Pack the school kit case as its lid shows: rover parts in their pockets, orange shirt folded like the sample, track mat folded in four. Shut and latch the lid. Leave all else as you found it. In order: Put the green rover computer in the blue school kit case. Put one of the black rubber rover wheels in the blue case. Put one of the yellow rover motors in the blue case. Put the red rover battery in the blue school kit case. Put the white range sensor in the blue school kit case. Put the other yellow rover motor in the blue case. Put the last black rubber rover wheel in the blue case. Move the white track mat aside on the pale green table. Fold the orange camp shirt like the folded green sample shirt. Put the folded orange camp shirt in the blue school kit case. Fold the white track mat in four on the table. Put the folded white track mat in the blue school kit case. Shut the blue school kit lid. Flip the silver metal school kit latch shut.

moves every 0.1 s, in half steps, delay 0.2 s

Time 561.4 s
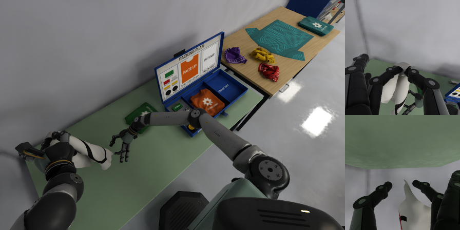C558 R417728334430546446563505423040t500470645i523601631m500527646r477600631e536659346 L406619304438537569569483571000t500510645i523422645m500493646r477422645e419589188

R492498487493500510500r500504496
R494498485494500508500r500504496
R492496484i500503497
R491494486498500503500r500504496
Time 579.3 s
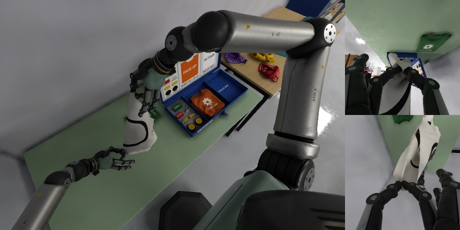C558 R471601340438579502551542425000t500491645i523578645m500503648r477577645e590556346 L441698317552567553432494573000t500510645i523422645m500493646r477422645e407618207

hold
hold
hold
hold
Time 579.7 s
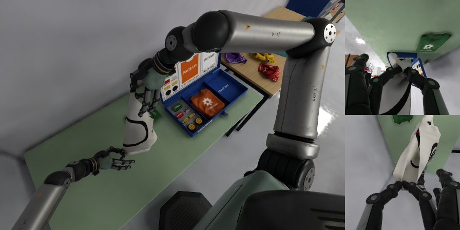C558 R471601340438579502551542425000t500491645i523578645m500503648r477577645e590556346 L441698317552567553432494573000t500510645i523422645m500493646r477422645e407618207

hold
hold
hold
hold
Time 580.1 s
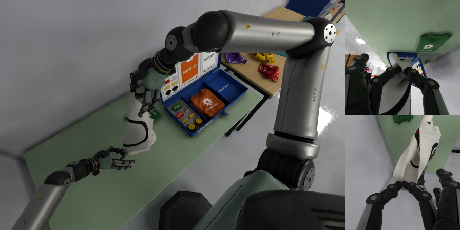C558 R471601340438579502551542425000t500491645i523578645m500503648r477577645e590556346 L441698317552567553432494573000t500510645i523422645m500493646r477422645e407618207

hold
hold
hold
hold
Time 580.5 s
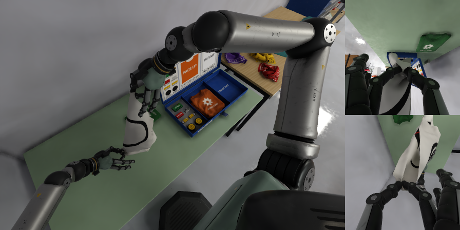C558 R471601340438579502551542425000t500491645i523578645m500503648r477577645e590556346 L441698317552567553432494573000t500510645i523422645m500493646r477422645e407618207

hold
hold
hold
hold
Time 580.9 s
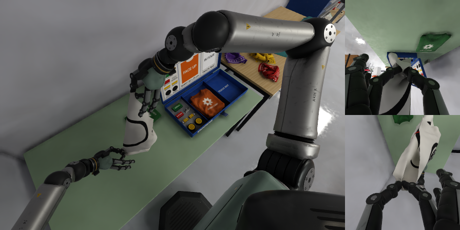C558 R471601340438579502551542425000t500491645i523578645m500503648r477577645e590556346 L441698317552567553432494573000t500510645i523422645m500493646r477422645e407618207

Lt500496498i500497499m500506497r500497499
L503500500t500506500i500487493m500495500r500489494
L504502501t500517500i500482489m500483500r500482489
Lt500519501i500485490m500480501r500484490
L504500501t500515500i500487491r500488492
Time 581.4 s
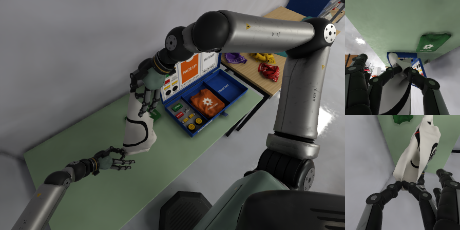C558 R471601340438579502551542425000t500491645i523578645m500503648r477577645e590556346 L441698317552567553432494573001t500511645i523417643m500492646r477418643e407618207

L504500501i500491493r500492494
Lr500494495
L503500500i500498498m500499500
L506500499
